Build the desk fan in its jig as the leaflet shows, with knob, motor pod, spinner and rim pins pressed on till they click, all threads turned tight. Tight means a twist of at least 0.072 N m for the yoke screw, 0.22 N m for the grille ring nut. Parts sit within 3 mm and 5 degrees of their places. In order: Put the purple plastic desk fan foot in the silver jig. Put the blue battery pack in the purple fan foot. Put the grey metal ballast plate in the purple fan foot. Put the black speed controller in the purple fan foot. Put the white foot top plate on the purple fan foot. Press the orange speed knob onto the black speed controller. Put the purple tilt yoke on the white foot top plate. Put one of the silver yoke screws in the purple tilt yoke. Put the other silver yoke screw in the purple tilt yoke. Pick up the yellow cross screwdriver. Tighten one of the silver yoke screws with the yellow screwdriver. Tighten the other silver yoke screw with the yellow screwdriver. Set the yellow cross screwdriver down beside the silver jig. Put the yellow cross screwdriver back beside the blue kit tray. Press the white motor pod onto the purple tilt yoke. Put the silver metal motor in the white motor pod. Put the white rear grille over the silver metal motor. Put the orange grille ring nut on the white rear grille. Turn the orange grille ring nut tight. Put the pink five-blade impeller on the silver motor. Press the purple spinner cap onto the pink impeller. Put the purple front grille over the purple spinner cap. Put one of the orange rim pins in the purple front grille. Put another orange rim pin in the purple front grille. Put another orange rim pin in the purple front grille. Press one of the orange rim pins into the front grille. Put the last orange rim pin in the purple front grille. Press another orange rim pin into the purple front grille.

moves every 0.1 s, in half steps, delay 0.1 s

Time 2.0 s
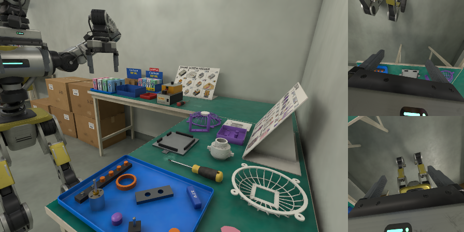C519 R379519404500600500438500422110e342481345 L423523459500600500562500578110e411477530

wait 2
L506500500498498501500
L516498504494494500500
L524498505490490501500e499524519
L532500509486486502500e498532523
L540502509482482503500e500542527
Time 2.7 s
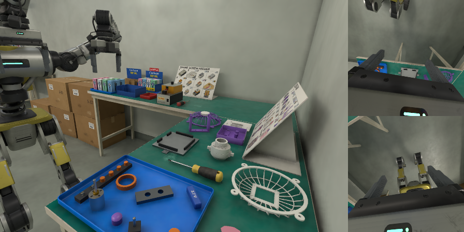C519 R379519404500600500438500422110e342481345 L428523460499600493557506582110e411482533

L547506511480480504500e502552529
L553512512478480504500e505560526
L559520510476478505500e509574524
L562530507475478507500e515580514
L563538500476480511500e519586507
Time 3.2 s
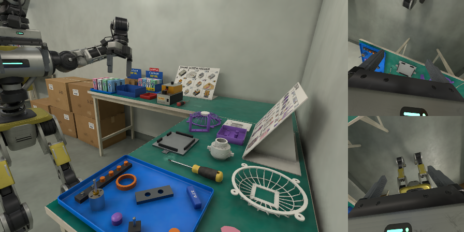C519 R379519404500600500438500422110e342481345 L443527463497596471539527588110e414500539

L561546488477484513500e529590492
L559556472479486512500e536592479
L554564455483490513500e539588464
L546566437487496512500e546580445
L536564417491502511500e549570432
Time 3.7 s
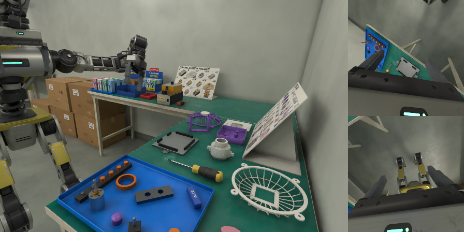C519 R379519404500600500438500422110e342481345 L458542454489588454525547585110e423523531

L528562402496504507500e549558419
L517554389501508504500e550542406
L509546381504514499500e547526399
L501534377508516493500e544508393
L496526378511516488500e537496391
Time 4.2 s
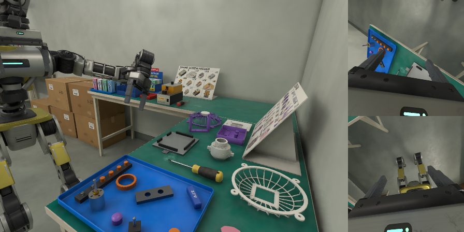C519 R379519404500600500438500422110e342481345 L461556424482589457532546583110e436533505

L491514384513516482500e529484394
L490506395516518477500e522470398
L491498405517516474500e516458404
L494492416517514472500e508456412
L496486428514512471500e502454422
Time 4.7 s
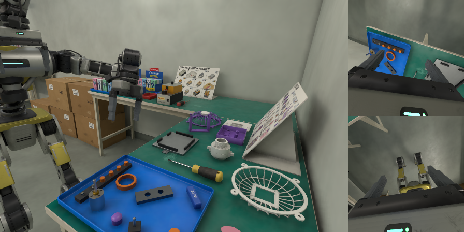C519 R379519404500600500438500422110e342481345 L459558397496596473552525582110e441525478

L499482438512510471500e497460432
L502480449511508474500e494460443
L503480460510506476500e493462454
L502482470506506479500
L500488479506504486500
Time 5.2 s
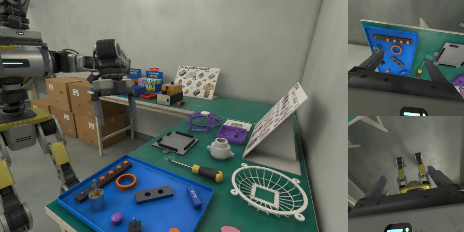C519 R379519404500600500438500422110e342481345 L459553384517597483561504579110e440515463

L503492489504502491500
hold
L500498500
hold
hold
L500480500
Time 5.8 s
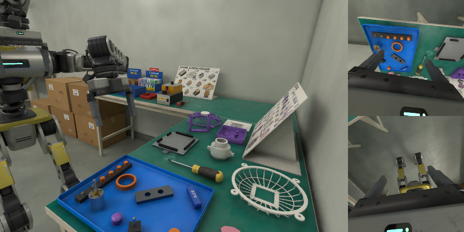C519 R379519404500600500438500422110e342481345 L459552382520597484562500578110e439514461

L500460500
L499448498
L500448500
L500460500
L500476500
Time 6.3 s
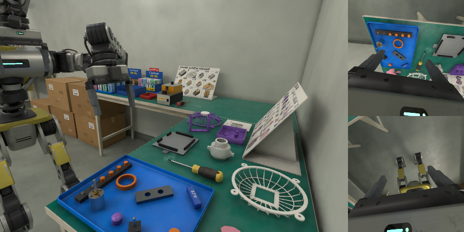C519 R379519404500600500438500422110e342481345 L459541382520597484562500578110e438508460

L500490500
hold
hold
hold
B500500502
B501500507
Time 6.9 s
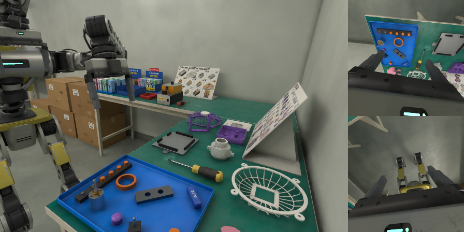C519 R379519404500600500438500422110e342481345 L459539382520597484562500578110e438507460

B503500515
B504500523
B505500531
L500500502 B506500539
R500500502 B507500546
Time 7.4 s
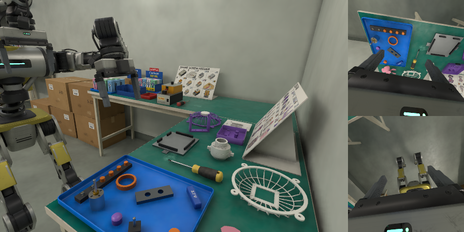C519 R384519408500600500444500417110e353481346 L465539392522597486556500583110e438507469

B508501553
L500500502 B509501559
B510501565
B511500569
L500500500 B512500573
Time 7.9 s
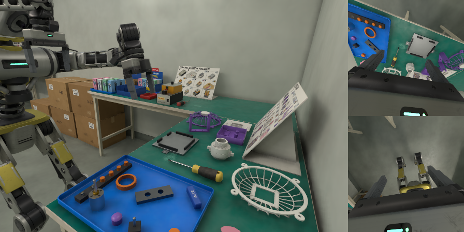C519 R395519419500600500463500407110e380481353 L478539422524597491537500593110e434507492

B513501577
B513501581
B513501583
L500500502500498500500 B513501584
R500500500 B513501584
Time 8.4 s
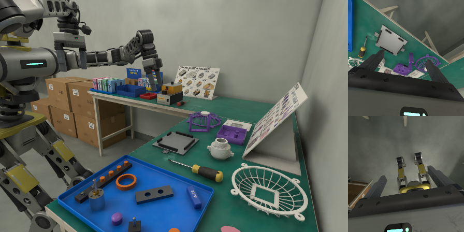C519 R405519438500600500492500400110e411481370 L484539465526597498508500600110e422507520

B513501584
B513501583
B513501582
B513501579
B512501576
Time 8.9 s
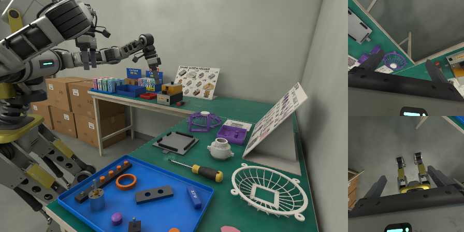C519 R410519460500600500523500403110e436481397 L477539510525597506476500597110e401507543

B511501571
B510501567
L500498497 B510501561
B509500555
L502500499 B508500549
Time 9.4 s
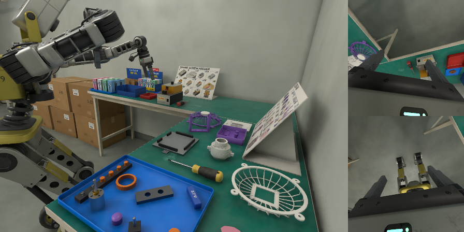C519 R409519478500600500546500411110e449481423 L461539543523597512453500588110e380507556

B506500542
B505500535
B504500527
L502500499 B503500519
R502500499 L502500499500502500500 B502500511
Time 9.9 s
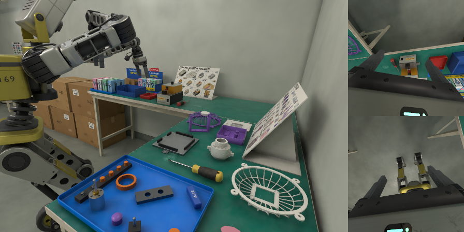C519 R406519488500600500558500418110e453481436 L449539559521597515441500581110e369507560

B503500504
L501500497 B509500500
L502500499 B520500499
B533500500
B544500501
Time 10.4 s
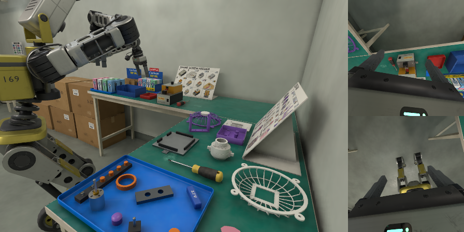C519 R411519491501600500559500419110e460481441 L453538563521596515441500581110e375507565

B553500501
B559500501
B564500500
B566500500
R500500500 B566500500
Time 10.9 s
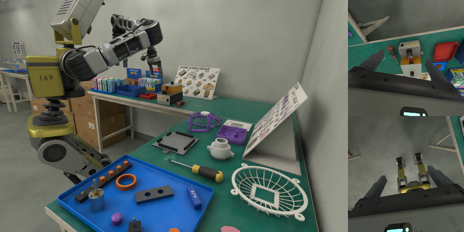C519 R435519509500600500559500419110e486481460 L477538581521597515441500581110e401507583

B563500501
B558500501
B551500501
B542500500
B531500500
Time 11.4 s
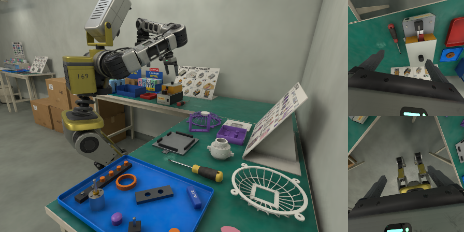C519 R461519528500600500559500419110e510481478 L503539600521597515441500581110e424507601

B520500500
hold
B502500496
B501500488
B503500478
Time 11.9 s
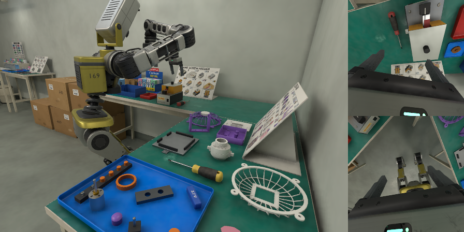C519 R466519532500600500558500419110e514481480 L509538603521597515441500581110e430507604

L503502501 B505500470
R502500499 L502500499 B506500462
B508500454
L502500499 B509500446
B510500440
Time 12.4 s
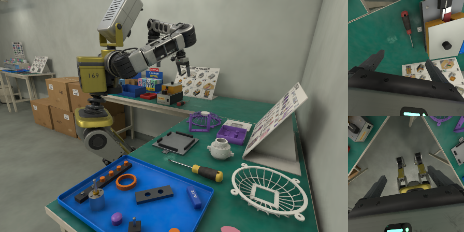C519 R474519525500600500547500412110e514481466 L526538590523597512453500588110e450507601

L502500499 B510499434
L500500497 B511499429
B512499424
B512499421
B512499419
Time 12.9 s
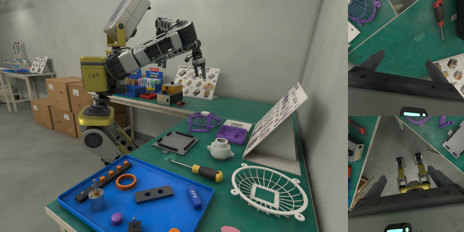C519 R487519511500600500522500403110e509481442 L554539559525597506477500597110e484507589

R499500497 B513499417
B513499417
B513499417
B512499418
B512499420
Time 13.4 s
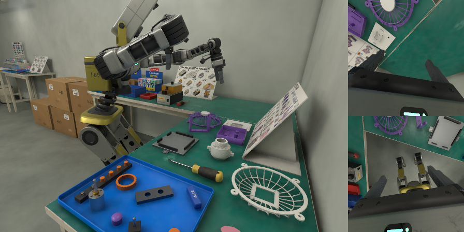C519 R495519489500600500492500400110e496481417 L574539516526597498508500600110e517507565

B512499424
B511500429
B510500434
B509499439
B509499445
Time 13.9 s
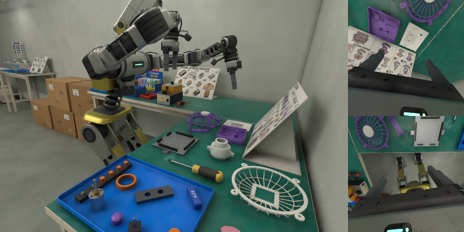C519 R497519470500600500465500406110e479481400 L581539474524597491534500594110e538507538

R500500500 L500500500 B508500453
B506500461
B504500469
L500500502 B503500477
R500500502 B502500486
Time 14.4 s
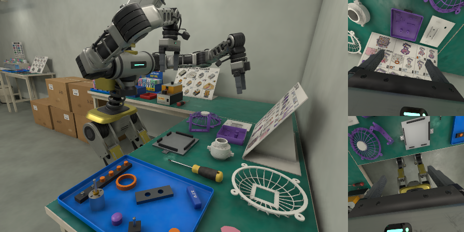C519 R496519458500600500451500413110e469481393 L579539450523597487548500588110e546507522

L502500504
hold
hold
hold
hold
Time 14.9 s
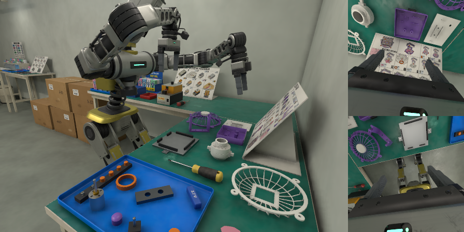C519 R496519458500600500450500413110e469481393 L579539448522597487550500587110e546507521

E490504
E464512
E431524
E402534
E389539
E397536
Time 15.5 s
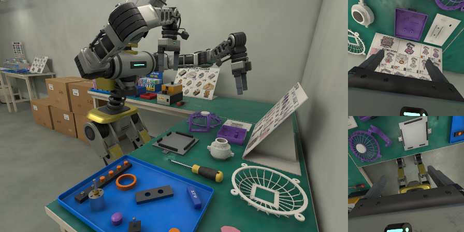C519 R496519458500600500450500413110e469481393 L579539448523597487550500587110e546507521

E424527
hold
hold
hold
hold
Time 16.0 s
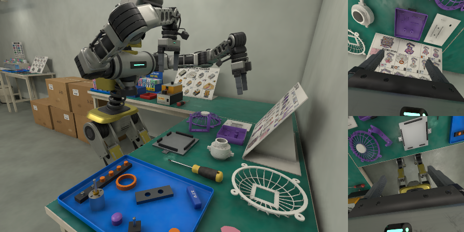C519 R496519458500600500450500413110e469481393 L579539448523597487550500587110e546507521

hold
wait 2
R503510483500490500500 L500520500503500503500
R507520466500478500460e487516474 L501544499505498509460
R510528449500470500460e480522464 L502574496508498514460
R512532442500466500460e477530458 L502594496508496517463
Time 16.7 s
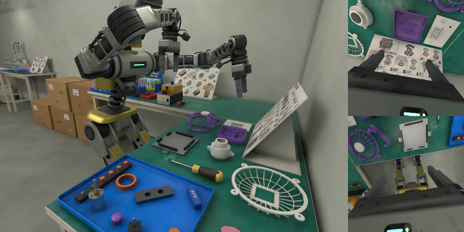C519 R497522453500600500459500409086e466484388 L579545448518598490549500587089e546511519

R513534438500462500465e470524459 L502604496509496519500
R513534438500462500500e467524459 L501602499511496517500
R512534437500462500500e472528464 L501586499508498514500
R513536438500462500500 L500566497505498512500
R513536438500462500500 L500544497505498509500
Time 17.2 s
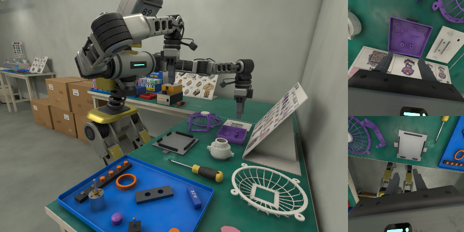C519 R500531436500600500493500400036e459492378 L580570447503600498546500589067e544521512

R512534440499462499500 L500526500
R512534440499462499500 L500510500
R512534440500462500500 L501504501500500500500
R513534438500462500500
R513534438499462499500
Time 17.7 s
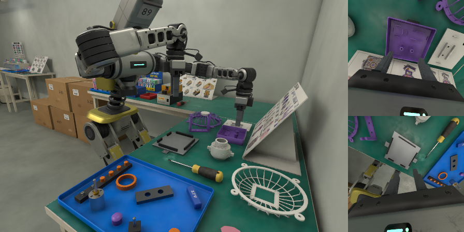C519 R504541420500600501528501404036e451502371 L580575447500600500546500589067e544522510

R513534438499462499500
R512534437500462500500
R512534437500462500500
R512536440500462500500
R512536440499462499500
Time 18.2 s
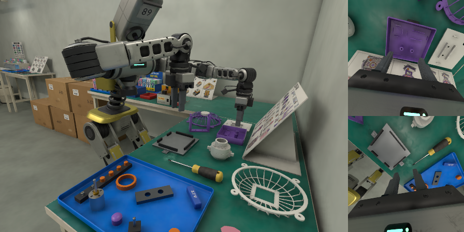C519 R507550403500600501559501419036e445509367 L580575447500600500546500589067e544522510

R513534438499462499500
R513534438499462499500e487508495
R513534438500462500500
R512534440500462500500
R512534440499462499500
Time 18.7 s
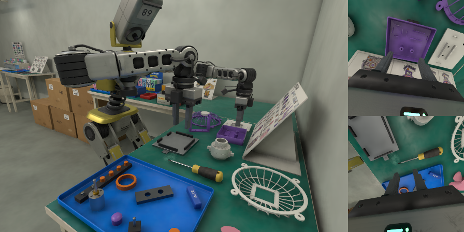C519 R510559387500600501583501445036e441513366 L580575447500600500546500589067e544522510

R513536438499462499500
R512534437499462499500
R513534438500460500500
R513534438500460500500
R512536440499462499500
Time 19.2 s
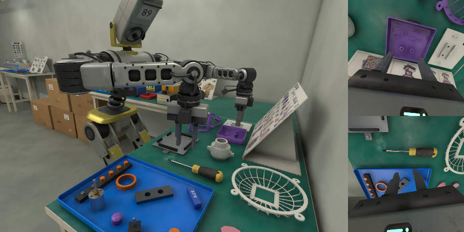C519 R513568370500600501597501477036e442517366 L580575447500600500546500589067e544522510

R512534440499462499500
R513534438499462499500
R513534438499462499500
R512532442497464500500
R510528449497468500500
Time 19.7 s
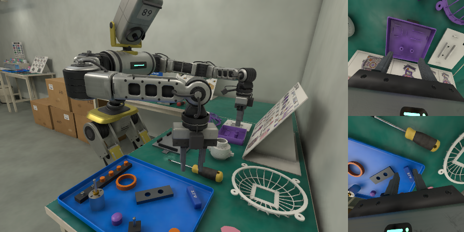C519 R517578354500600501599500512036e447521368 L580575447500600500546500589067e544522510

R507522463500476500500
R504512477500486500500
R505504490
R502502496499498499500
hold
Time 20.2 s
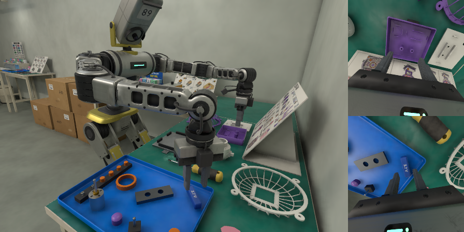C519 R518582346500600500596500527036e450522370 L580575447500600500546500589067e544522510

hold
hold
L499514501
L499532501499498501500
L498546504
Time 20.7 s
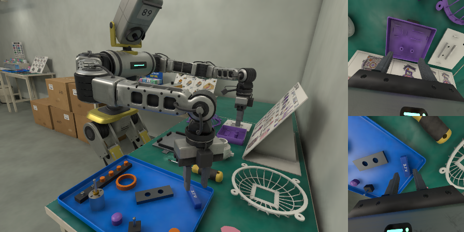C519 R518582346500600500596500527036e450522369 L579577447500600500546500589067e544524510

L498552504
L497554503
L499548501
L500536500
L501522499
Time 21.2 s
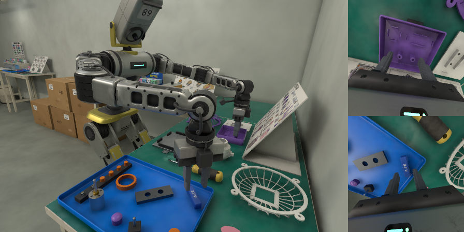C519 R518582346500600500596500527036e450522369 L579590448500600500545500589067e543530510

L500510500
hold
hold
L500500500500500500460
L500500500500500500460
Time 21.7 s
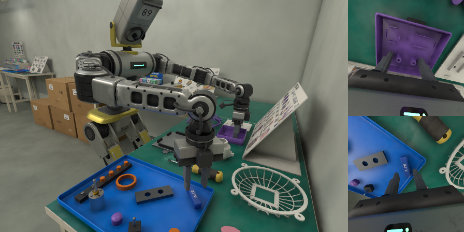C519 R518582346500600500596500527036e450522369 L579592448500600500545500589067e542530510

L500500500500500500460
L500500500500500500490
L500500500500500500490
L500500500500500500490
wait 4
L500490500
L500478500
L500464500
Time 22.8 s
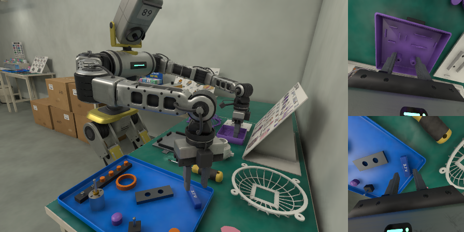C519 R518582346500600500596500527036e450522369 L579590448500600500545500589049e543529510

L497450500
L483426497
L465408492
L448404488
L434414485501502501500
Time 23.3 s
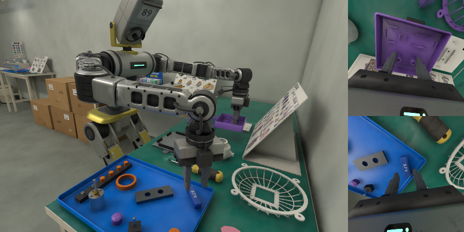C519 R518582346500600500596500527036e450522369 L572570447500600499545500589049e545521513

L416440480501504501500
L400466478501504501500
L393486477501504501500
L390496476499504501500
L389502475499504501500
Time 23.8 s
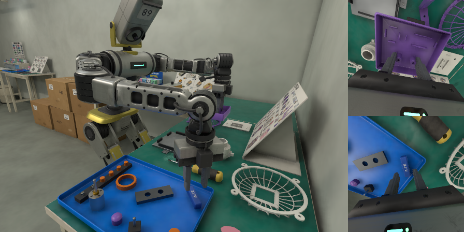C519 R518582346500600500596500527036e450522369 L547561441500600500548500588049e545519512

L390504476501504501500
L404518480501504501500
L424536483
L458556490
L485570495
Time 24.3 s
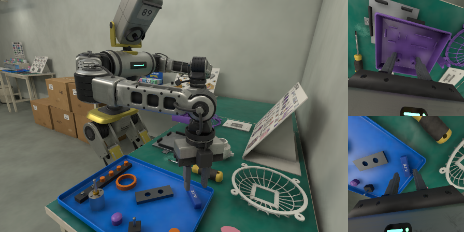C519 R518582346500600500596500527036e450522369 L525569436500600500550500587049e542523506

L499566501
L501554501
L500534500
L500520500
L500508500
